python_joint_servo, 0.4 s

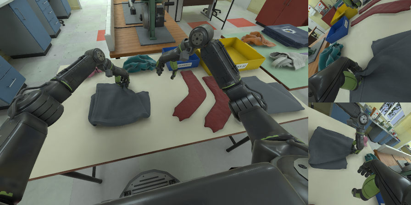R joints 54 33 -30 95 67 -89 -12, 537 -168 140, 1 1 -100, 64 77 1, 50, tips 14 15 124, 21 79 125, 4 79 125, -13 79 122, -28 82 109. L joints 75 11 -72 42 90 -66 -44, 629 58 18, -5 12 -99, -37 92 13, 0, tips 16 -46 121, 23 -60 125, 4 -58 124, -13 -55 122, -28 -57 110. Torso joints 335. Base. Head -12 52. Camera 96 -16 517, 60 -13 -79, -21 -98 0
right.servo_j([0.949, 0.581, -0.517, 1.666, 1.164, -1.561, -0.208])
right.gripper.move(0.050)
right.move_thumb(0.014, 0.015, 0.124)
right.move_index(0.021, 0.079, 0.125)
right.move_middle(0.004, 0.079, 0.125)
right.move_ring(-0.013, 0.079, 0.122)
right.move_little(-0.028, 0.082, 0.109)
left.servo_j([1.317, 0.190, -1.265, 0.725, 1.564, -1.159, -0.762])
left.gripper.move(0.000)
left.move_thumb(0.016, -0.046, 0.121)
left.move_index(0.023, -0.060, 0.125)
left.move_middle(0.004, -0.058, 0.124)
left.move_ring(-0.013, -0.055, 0.122)
left.move_little(-0.028, -0.057, 0.110)
torso.move(0.335)
base.move(0.000, 0.000, 0.000)
head.move(-0.208, 0.909)

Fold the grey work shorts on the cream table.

right.servo_j([0.949, 0.581, -0.516, 1.667, 1.164, -1.561, -0.207])
right.move_thumb(0.015, 0.014, 0.124)
right.move_ring(-0.013, 0.080, 0.122)
left.servo_j([1.312, 0.189, -1.268, 0.724, 1.561, -1.158, -0.761])
left.move_thumb(0.020, -0.074, 0.104)
left.move_index(0.020, -0.038, 0.116)
left.move_middle(0.005, -0.047, 0.119)
left.move_ring(-0.013, -0.053, 0.122)
left.move_little(-0.027, -0.055, 0.110)
